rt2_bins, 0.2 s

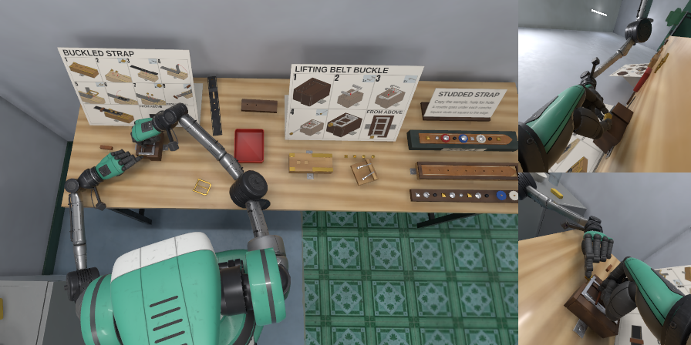R 601 136 65, -1 25 -97, -3 97 25, 0, tips 21 44 80, 17 50 125, 6 43 74, -10 40 66, -22 39 60. L 560 167 49, 50 -71 -49, 11 62 -78, 1, tips 14 -36 123, 16 -60 124, 7 -45 63, -10 -42 56, -22 -41 51. Base. Camera 121 -187 1149, 28 -5 -96, -16 -99 1

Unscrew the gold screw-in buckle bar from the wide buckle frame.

0 128 128 128 128 128 128 255 128 128 128 128 128 128 128 128 128 128 128 128 128 128 128 128 128 128 128 128 128 255 126 138 134 125 118 134 128 128 128 128 127 128 128 128 128 128 128 128
